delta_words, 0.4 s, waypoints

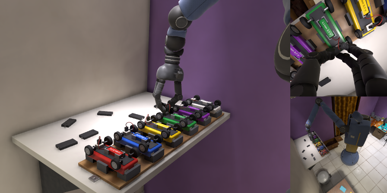R 95 349 952, -9 99 -12, -95 -12 -27, 0, tips 0 -8 173, 15 15 178, -15 0 174. Base. Camera 1231, 1 31 95, 100 -3 0

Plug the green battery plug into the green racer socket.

R near 1 tipaway 1 ccw 1t500499500i500501500m500501500 B500500500
